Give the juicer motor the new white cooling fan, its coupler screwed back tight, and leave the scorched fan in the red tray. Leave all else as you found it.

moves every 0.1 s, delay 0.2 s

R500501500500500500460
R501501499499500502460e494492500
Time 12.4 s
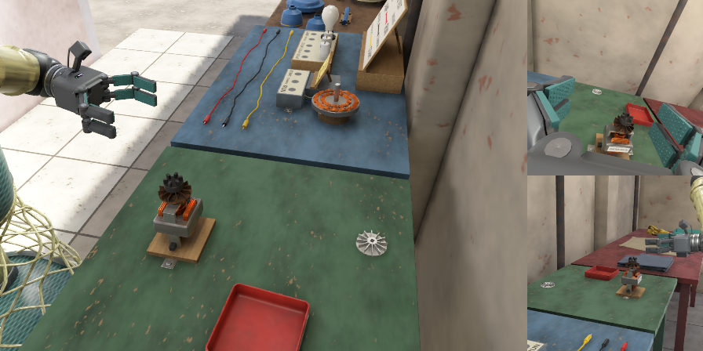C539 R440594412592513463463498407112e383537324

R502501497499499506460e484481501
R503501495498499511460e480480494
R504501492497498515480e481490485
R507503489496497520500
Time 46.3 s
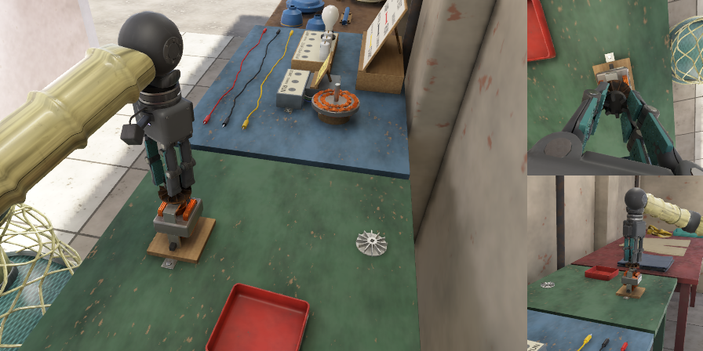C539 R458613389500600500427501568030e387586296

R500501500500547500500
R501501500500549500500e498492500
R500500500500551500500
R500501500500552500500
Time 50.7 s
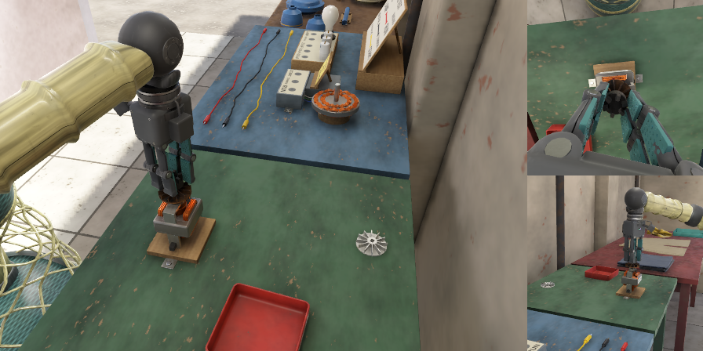C539 R458613389500600500541500591030e385579296

R500497502500447501500
R500496501501449500500
R500495501501450500500e499493501
R499496501500453501500e499490502
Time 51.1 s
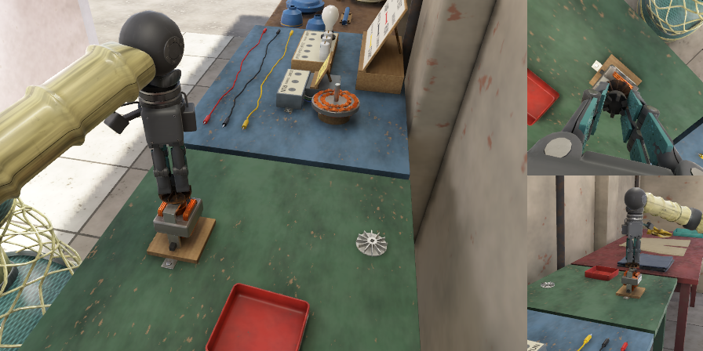C539 R458613389500600500465500594030e386583296

R499500500500469500500
R500502500500488500500
hold
hold
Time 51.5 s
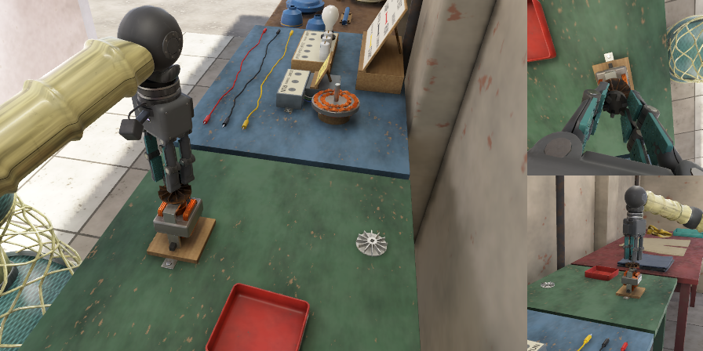C539 R458612389500600500426500567030e386582296

R500495500500501500500
R500490497500502500500
R498490491500508500500
R496494483500516500500
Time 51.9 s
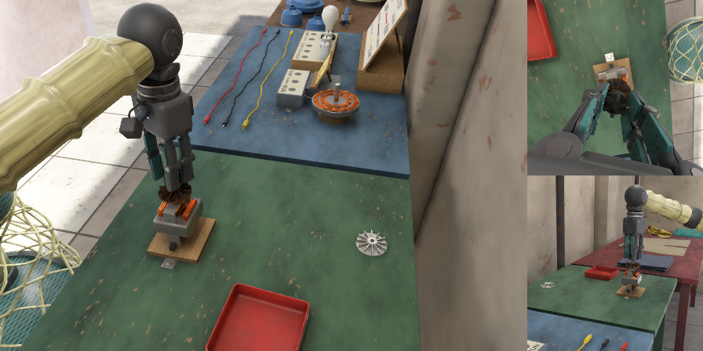C539 R458609389500600500427500568030e386580297

R494499473500525500500
R492504468500532500500e473483479
R492511466500538500500e470482478
R492515467499541500500e473492479
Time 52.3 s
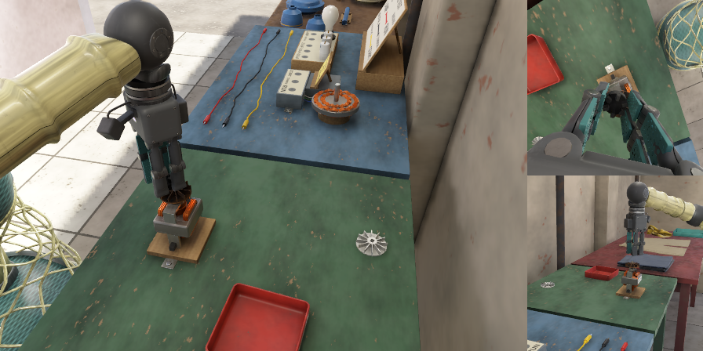C539 R455608378500600500456500590030e377576290

R493522470499542500500e478502481
R494527474500542500500
R495532479500541500500
R496537484499541500500
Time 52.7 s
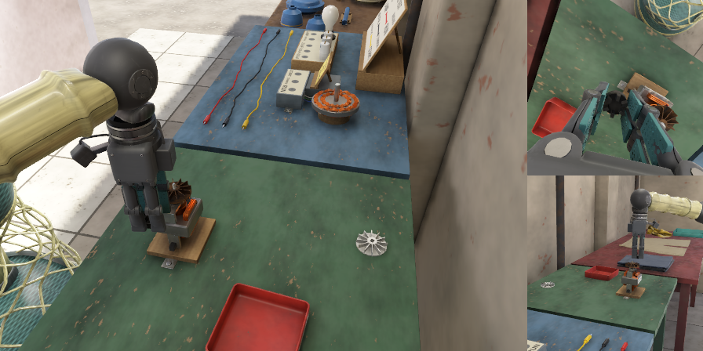C539 R452617365500600500518500598030e367576281

R498539489499538500500
R498537493500533500500e495511493
R499531495500527499500e497513494
R499526496500522500500
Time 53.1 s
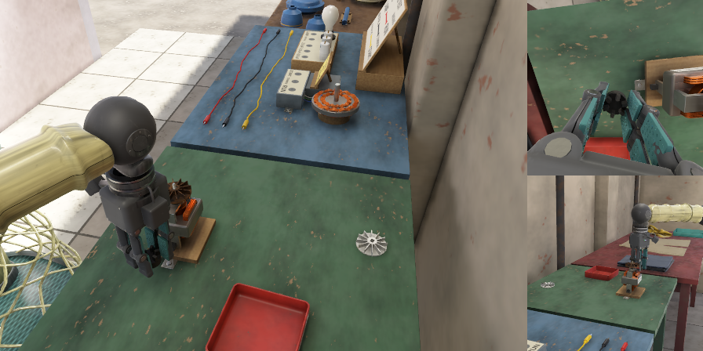C539 R451633359500600500568500573030e363580277

R499518498500515500500
R499511500499509500500
R499506500
R500503501500501500500
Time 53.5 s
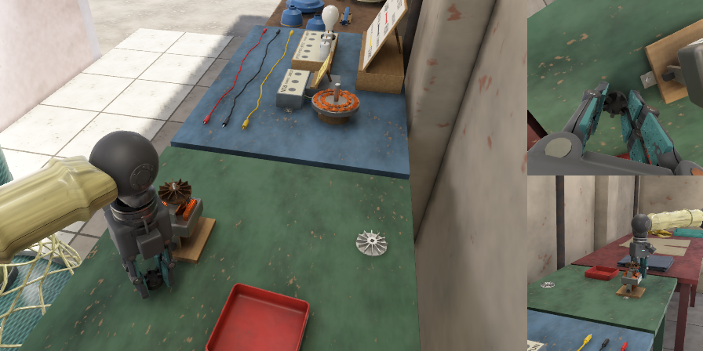C539 R451642358500600500584500554030e363583276

hold
R500500500
hold
hold
R501506500
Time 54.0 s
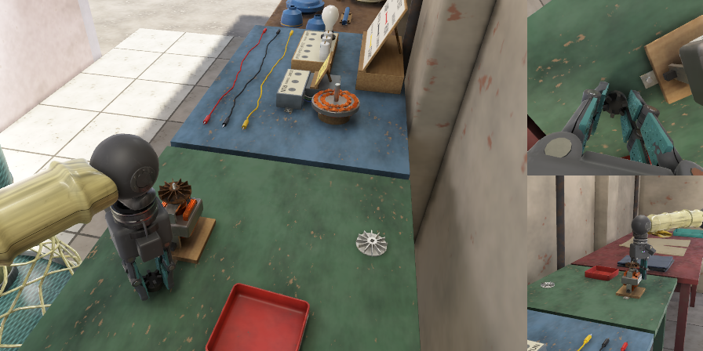C539 R451642358500600500585500553030e363583276

R501510500
R501511500
R500510500
R500508500
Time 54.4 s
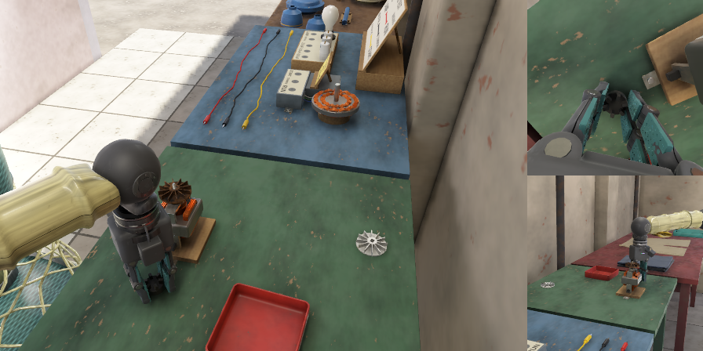C539 R451645357500600500585500553030e363584275

R500505500
R500503500
R500504500500500500525
hold
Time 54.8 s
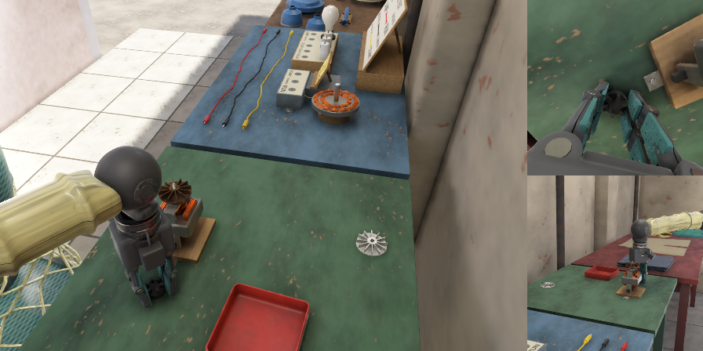C539 R451647357500600500585500553030e363585275

hold
hold
R500499500
R501495500
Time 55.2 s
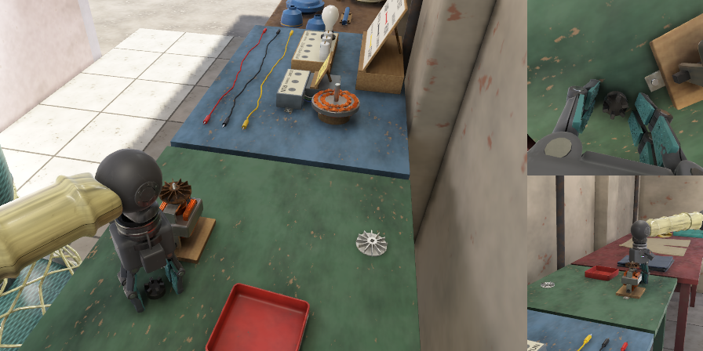C539 R451648357500600500585500553056e363585275

R501488501500501499500
R500477502500504498500
R500467503501509496500
R501458506504518492500e487483496
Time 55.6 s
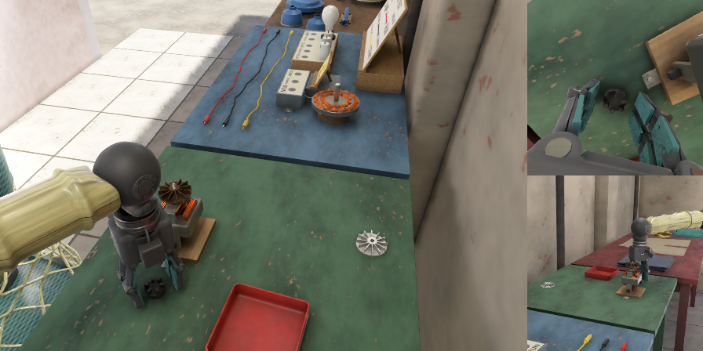C539 R451642358501600500586499551056e363582275

R502453508506526488523e483483494
R503455510508529487500e483482495
R503459513510529487500e484485495
R503466515511529487500
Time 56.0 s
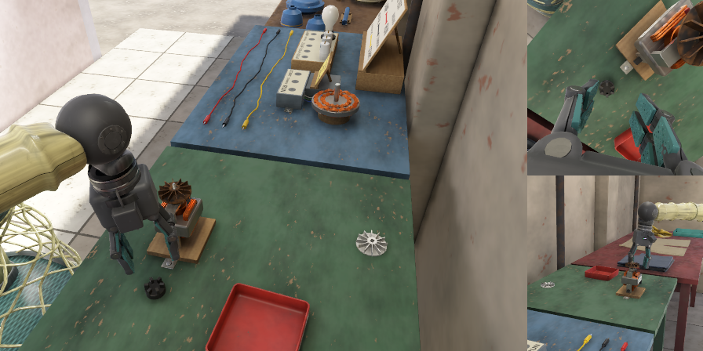C539 R452622361518598506597481518077e356575274

R503474516513529488500
R504480518515529488500
R504485519517528489500
R503489521519527489500e495502497
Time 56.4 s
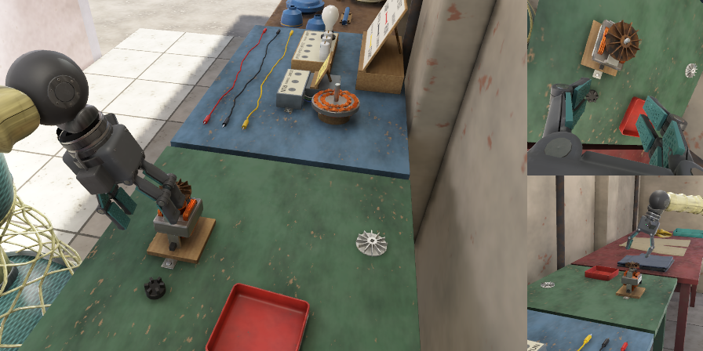C539 R454609368540591511589465470079e351570272

R504492521520526489500e497505497
R504496521521524490500e499506498
R504497522521523491500e502507498
R503499521520520492500e505510499
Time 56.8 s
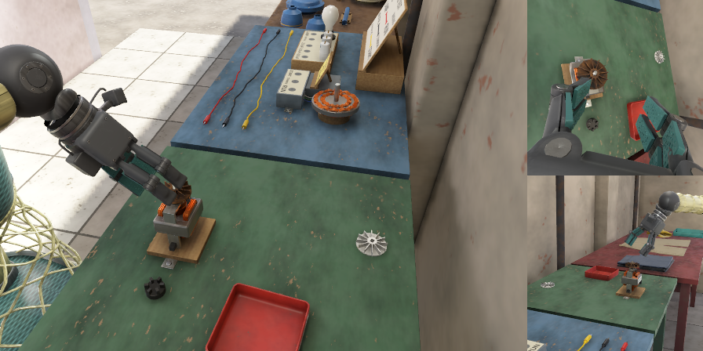C539 R455605377559579518563469429079e350571271

R503502519519517493500
R503505516518515493500
R504507514516512494500
R504512512513509496500
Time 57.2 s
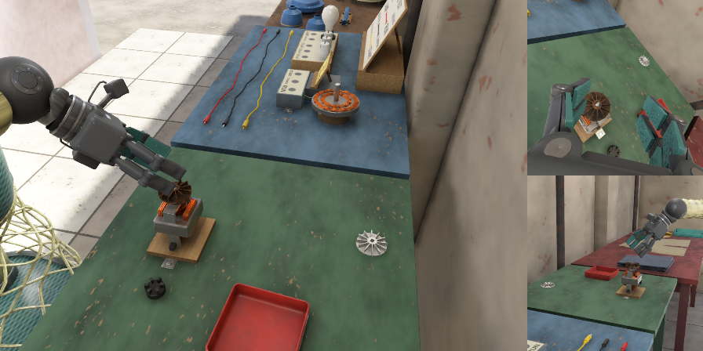C539 R456605385572566521538488408079e352576271

R504518509509506497500
R504519506505503498500
R503517503
R502513501
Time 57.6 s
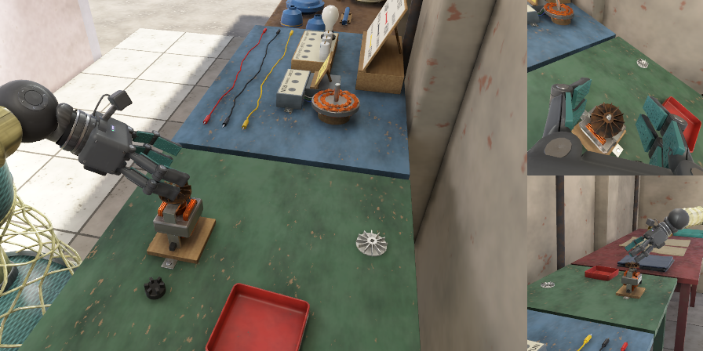C539 R458611389577560523528500404079e356583271

R501509500
R501505500
hold
hold
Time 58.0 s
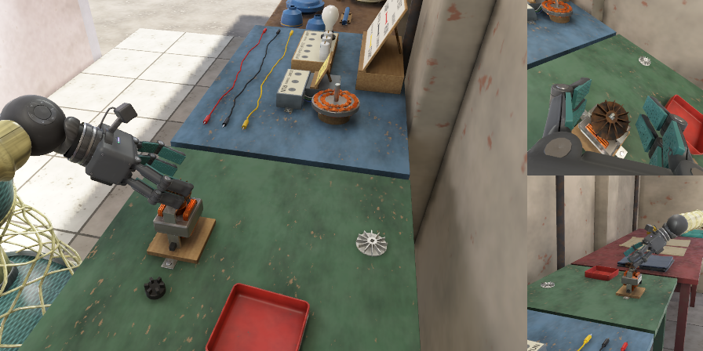C539 R459615389577559523528500404079e357585271

hold
R499500500
R498500500500500500476
hold
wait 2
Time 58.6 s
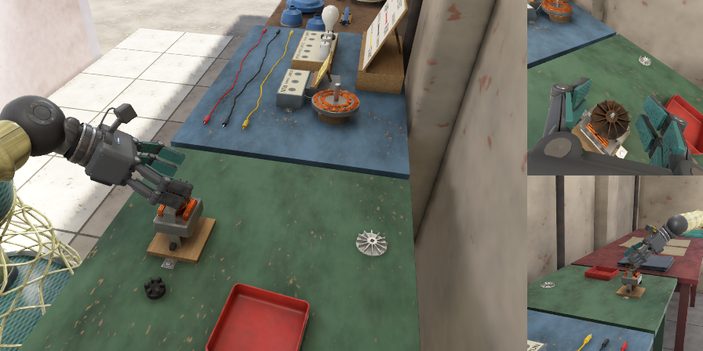C539 R458615389577559523529500404069e356585271

R500500501
R500496501
R500491501e499498499
R500487501
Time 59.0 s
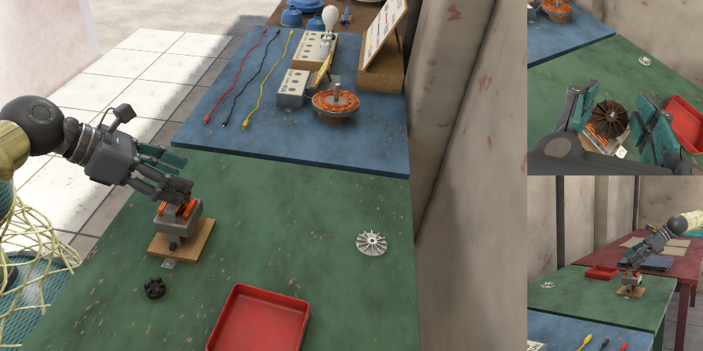C539 R458615389577560523528500404057e356584271

R500486500
R501483498500501500500
R503484494500502501500
R508490486500505501500
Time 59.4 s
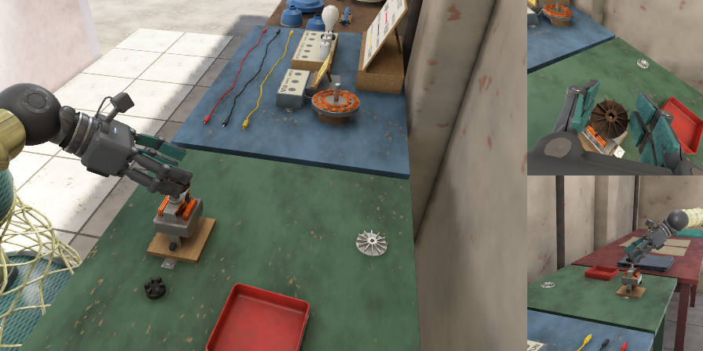C539 R458608389577560523528500404057e355581271

R512498477500508502500
R518504467499512502500
R521507460499515502500
R523512457499516501500e499505498
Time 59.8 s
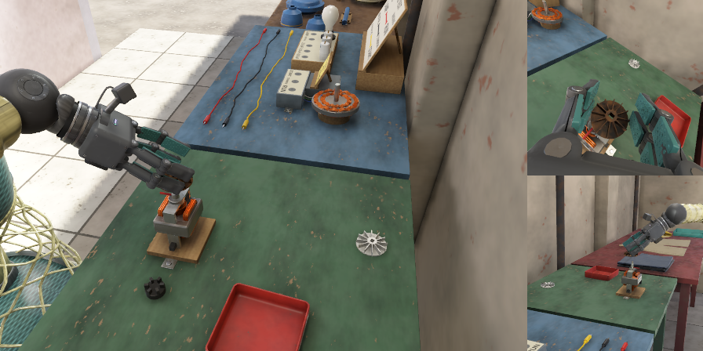C539 R463605381577561515519501402057e354579271

R523518456499517501500e501510497
R523522456500517500500
R522524459500516499500
R519524463499514498500
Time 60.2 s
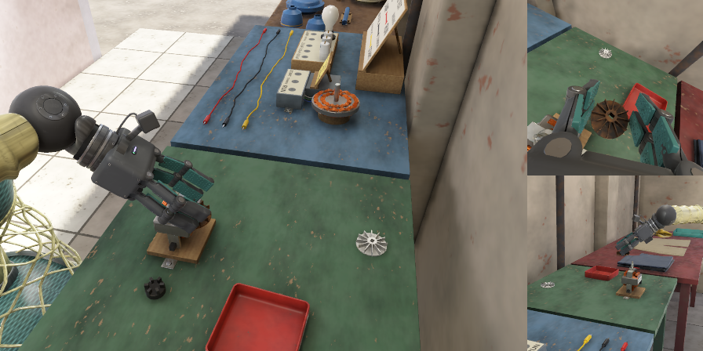C539 R473610362577563496495500400057e354582270

R516522468499512497500
R513519474499510498500
R510515481499508498500
R507511487499506498500
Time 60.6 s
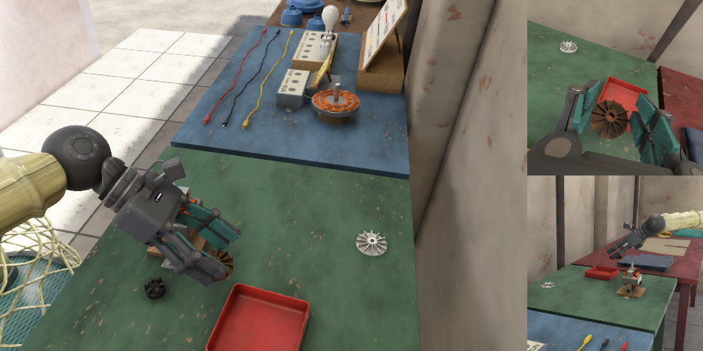C539 R481620347577561481476500403057e355587270

R504508492
hold
R500501499500501500500
hold
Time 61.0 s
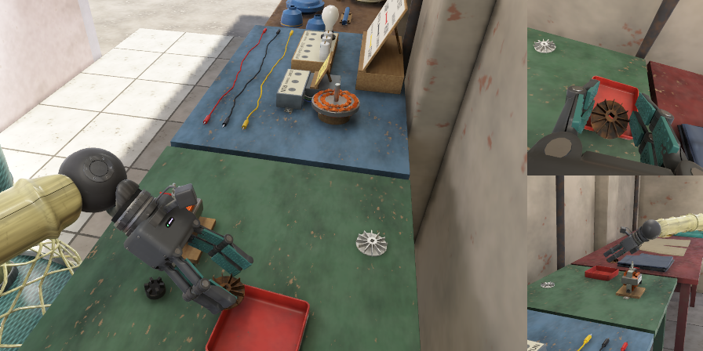C539 R484624341576560475469500405057e356588270

hold
R505503499
R511507497
R520512493e509509504
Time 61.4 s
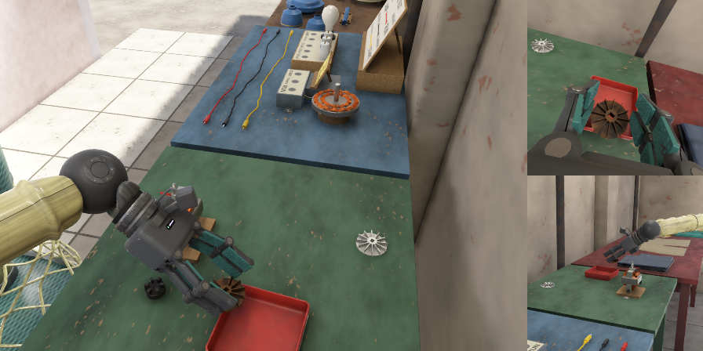C539 R484624341576560475468500405057e356588270

R526515491
R528519490
R525521491
R518523494
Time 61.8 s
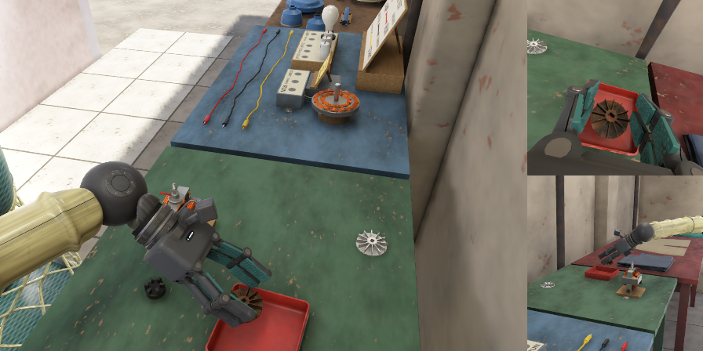C539 R493629338576560475468500405057e361592272

R510525496
R504522498
R501517500
R500513501
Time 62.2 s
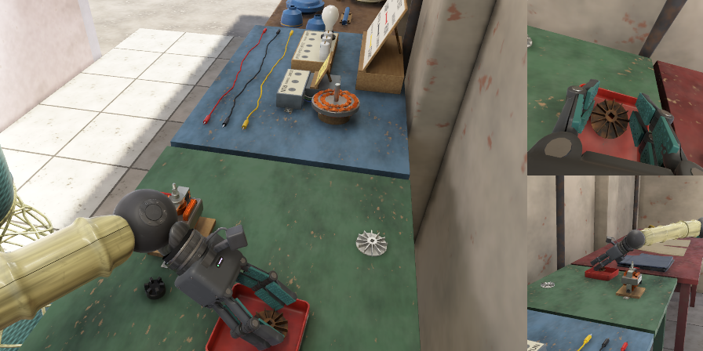C539 R500639335576560475468500405057e364597274

R500508500
R500504500
hold
hold
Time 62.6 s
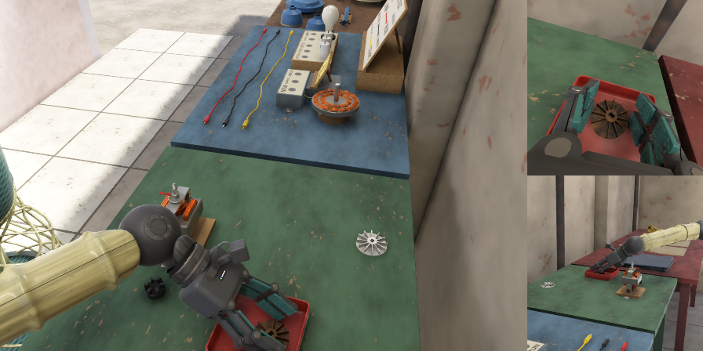C539 R501643335576560475468500405057e364599274

R500503500500500500506
hold
hold
hold
R500497500
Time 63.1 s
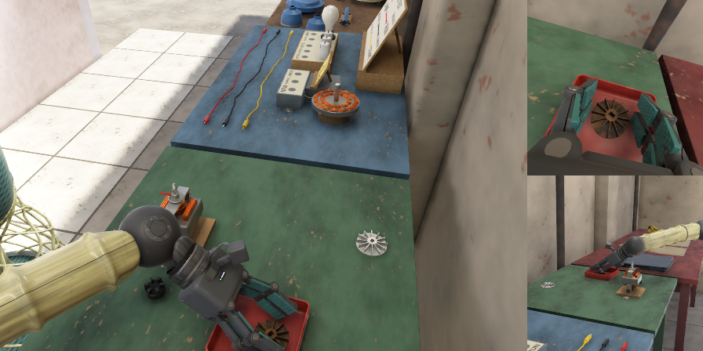C539 R501644335576559475468500405063e364599274

R500491500
R500482501
R501474501e498489500
R504474505500498501500e502489503
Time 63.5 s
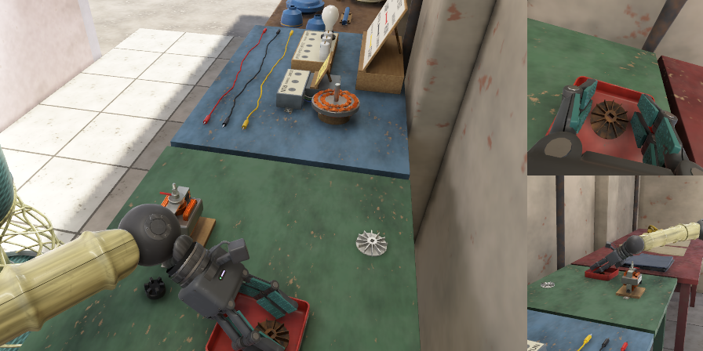C539 R501641335576559475468500405063e364596274

R510480510500496501500
R519488519500493501515
R528496528501489501500
R534500534501486501500
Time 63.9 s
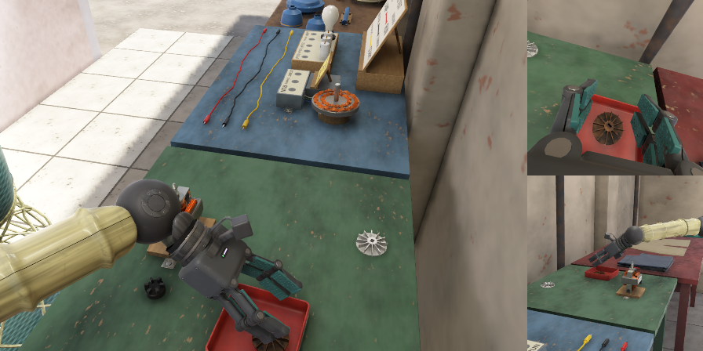C539 R504631338577560478473500404063e367593276

R537502538501485500500
R539502540501484499500e530505525
R540502540500484499500e528508525
R540503539500484498500
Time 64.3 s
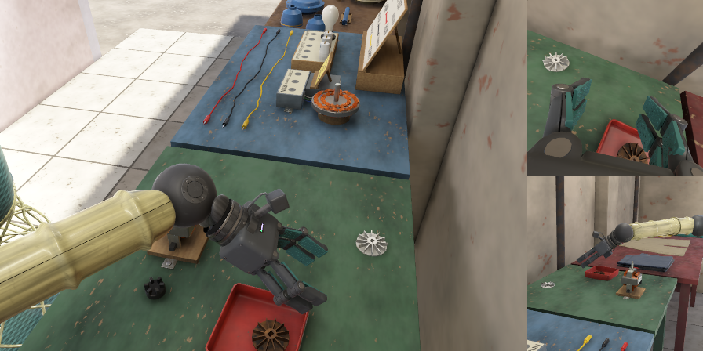C539 R519630353579561495493501400078e379593286

R539505540501484496500
R537507538501485495500
R534508534501487496500
R528507528501489496500
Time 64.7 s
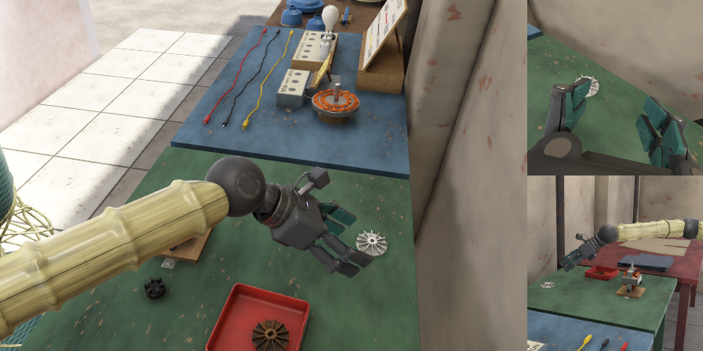C539 R536631370580559514517501401078e391597299

R522506523500491496500
R516506517500494496500
R511504511501496497500
R506502506
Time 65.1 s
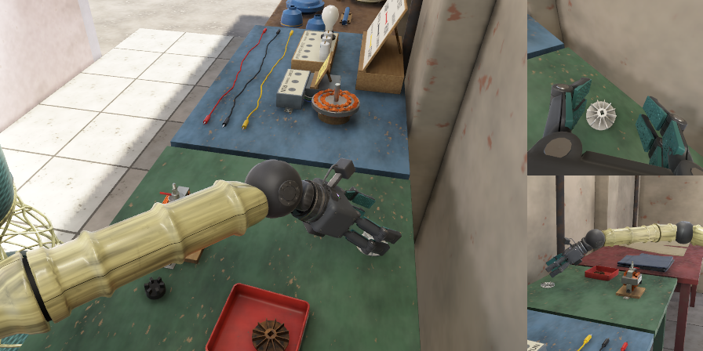C539 R548634382579555526531500405078e398601308

hold
R500502501
hold
hold
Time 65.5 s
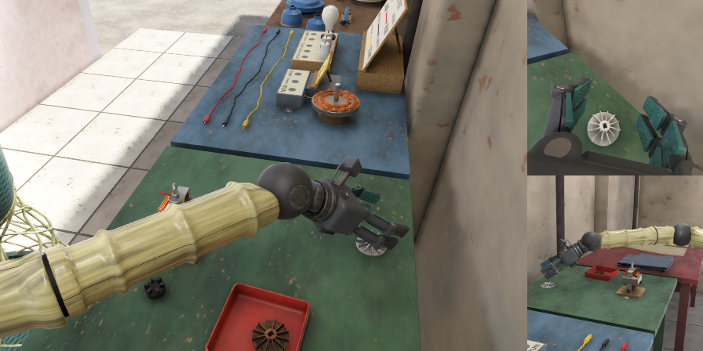C539 R550634384580553529534500406078e399602309

R499504501
R498508501
R498513501
R498516500
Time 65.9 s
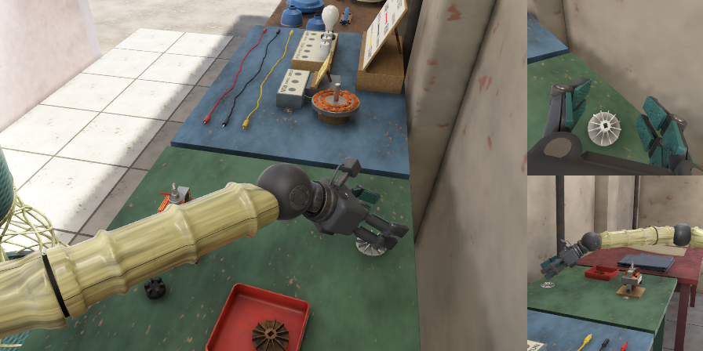C539 R550636384580553529534500406078e399602309

R499515500499499500500
R499513500e501508500
R499510501500500500500
R500508500
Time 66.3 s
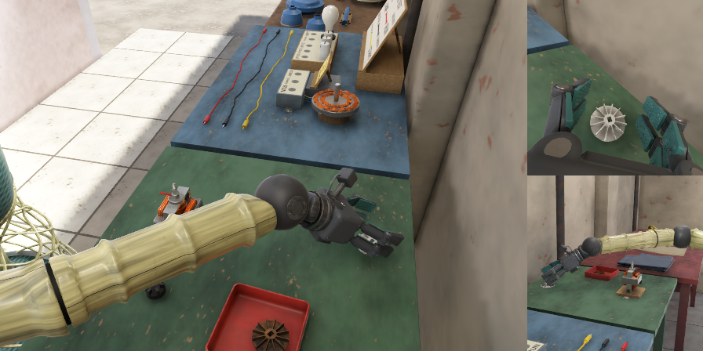C539 R549641384580553529535500406078e399606309

R500504500
hold
hold
R500500500500500500476
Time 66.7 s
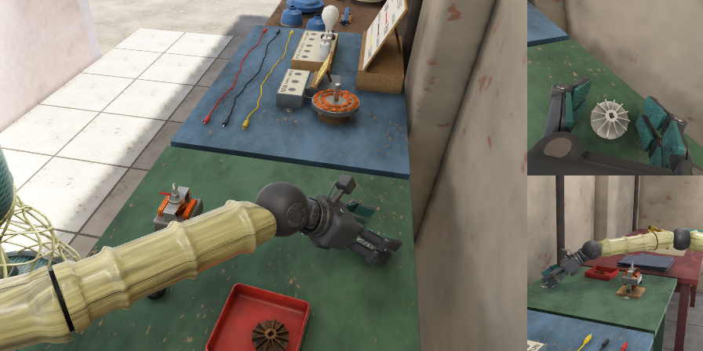C539 R549644385580553529534500406078e399607309

hold
hold
hold
hold
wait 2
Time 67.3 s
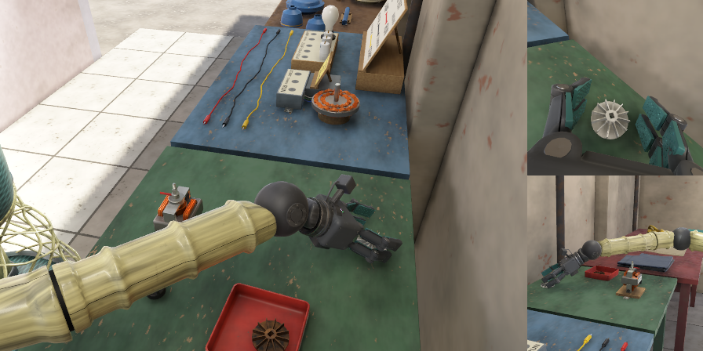C539 R549644384580553529534500406067e399607308

hold
R500500500
R500495500
R499489501
R496481501500499500500
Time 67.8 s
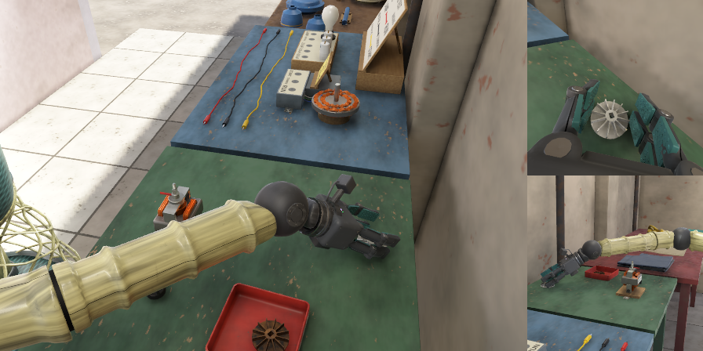C539 R549643384580553529534500406057e399606308

R491475502500498501500
R481471503499497501500
R472469505499495501500
R466468505500493501500
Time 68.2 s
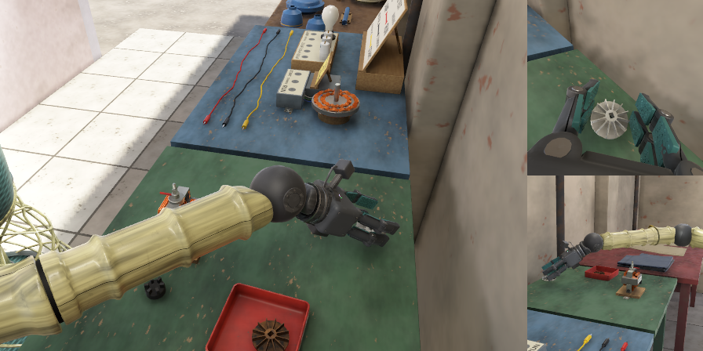C539 R545632385579554531537500407057e396600305

R464467505500492501500e482485479
R462468506499492501500e480486479
R460468507500492501500e480485480
R457473507500492502500e478487479
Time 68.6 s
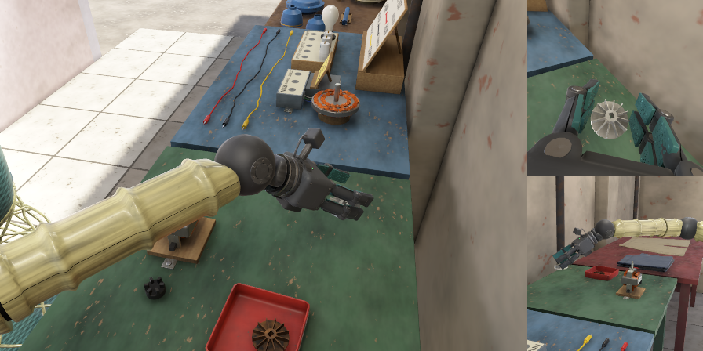C539 R529618387575554538546499411057e388593296

R455477507500491501500e478491479
R452484508500491501500e476494478
R451489508501492501500e476498478
R450493508501492500500
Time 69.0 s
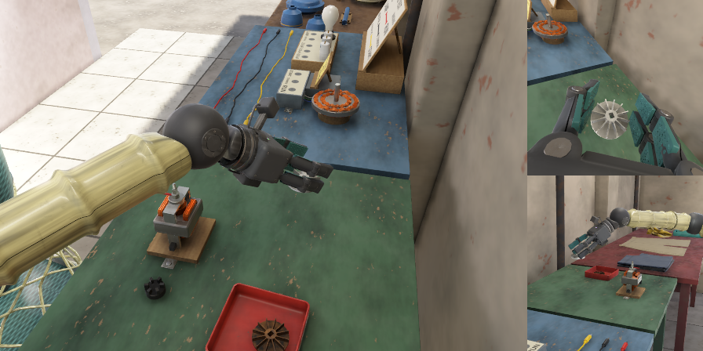C539 R510607390569555547556499417057e378588286

R449499508501492500500
R449502508500492500500
R451503508500492500500
R455503508501493500500
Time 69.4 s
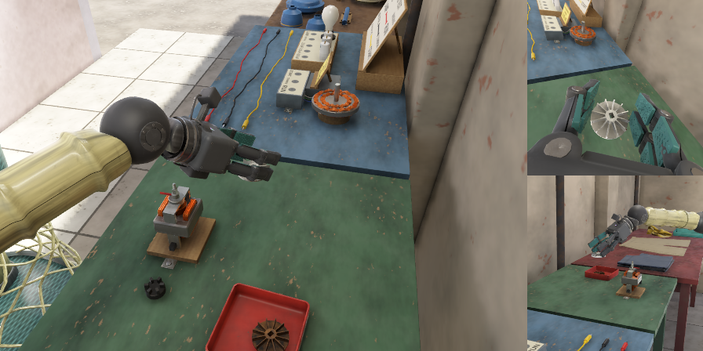C539 R487605393564554554565499424057e367588277

R461504506501494500500e481508486
R468504505501495500500
R475504504
R483502503500497500500
